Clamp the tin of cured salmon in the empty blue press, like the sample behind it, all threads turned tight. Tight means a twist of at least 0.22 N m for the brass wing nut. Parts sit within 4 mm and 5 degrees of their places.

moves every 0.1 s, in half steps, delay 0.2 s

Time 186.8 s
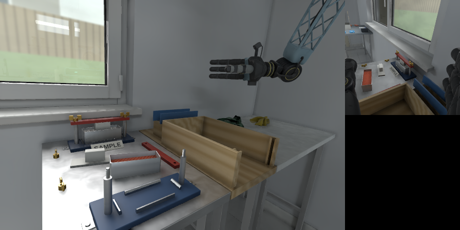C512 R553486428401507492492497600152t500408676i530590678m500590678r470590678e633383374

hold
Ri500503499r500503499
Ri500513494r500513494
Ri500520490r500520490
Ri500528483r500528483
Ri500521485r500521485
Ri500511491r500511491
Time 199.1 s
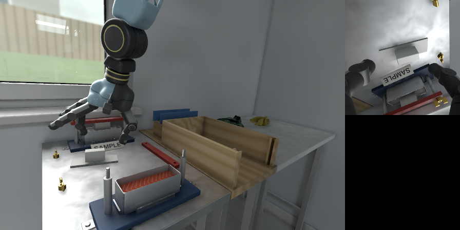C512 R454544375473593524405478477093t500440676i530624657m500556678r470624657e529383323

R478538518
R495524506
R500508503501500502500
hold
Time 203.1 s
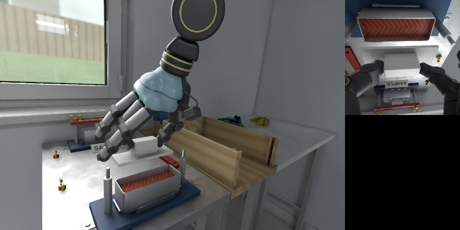C512 R491535345469592524419488442054t500459675i530599675m500536678r470595676e542365296

hold
R507500493
R516502484
R520508476
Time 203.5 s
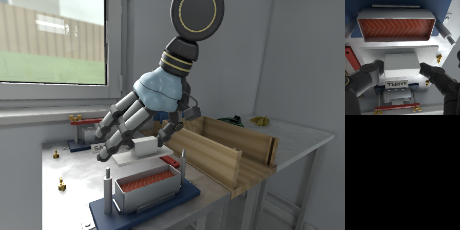C512 R491535345469592524419488442054t500459675i530599675m500536678r470595676e542365296

R520516476
R516526481
R511532487
R507532493
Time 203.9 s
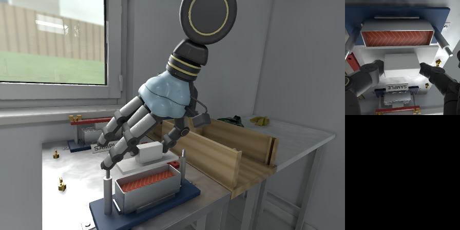C512 R495538341469592524419488442054t500459675i530599675m500536678r470595676e541365293

R504530495
R502522499
R500516500
R500516500
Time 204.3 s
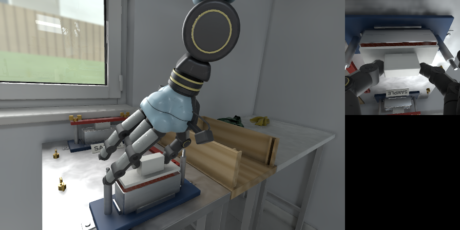C512 R496544339470592524419488442054t500459675i530599675m500536678r470595676e534370291

R502518499
R500518500
R500516500
hold
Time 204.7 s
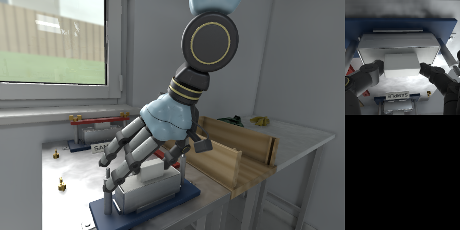C512 R496547339470592524419488442054t500459675i530599675m500536678r470595676e531373291

hold
hold
hold
Rt500519496m500472492
R500498500t500506499m500490498
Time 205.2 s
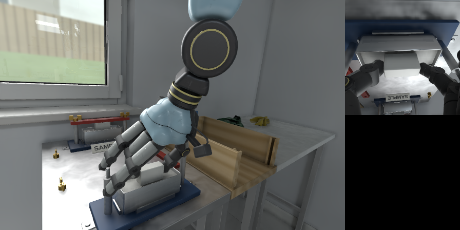C512 R496549339470592524419488442054t500459675i530599675m500536678r470595676e529375291

Rt500499500m500500501
Rm500501500
hold
R500496500t500499500m500500499
R500484500498500497500t500497500m500502500
R500470500495500493500t500493500i500508495m500508500r500510495
R500470500490500490500t500489500i500514491m500511500r500517491
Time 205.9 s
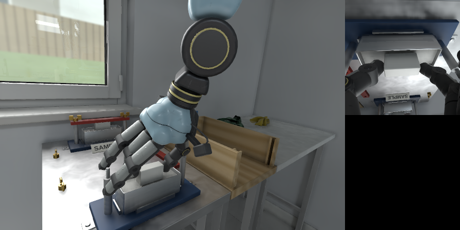C512 R496549339470592524419488442059t500456676i530599675m500539678r470595676e529374291

R500476503489500488500t500492500i500519487m500510500r500517490
R499484506490500485500t500496500i500515489r500516489
R500484503490500485500i500512491r500513490
R497482502489500488500i500507494r500510492
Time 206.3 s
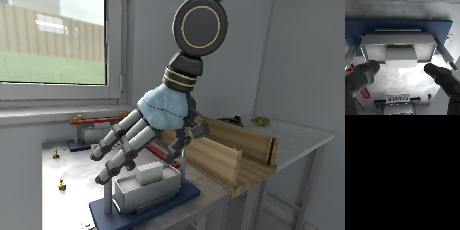C512 R496543339476595519418491443078t500448676i530614665m500549678r470611667e537368299

R498482504489500488500i500504496r500506495
R498480504488500486500i500502498
R497474502486500483500r500502499e540496567
R498474501486500483500
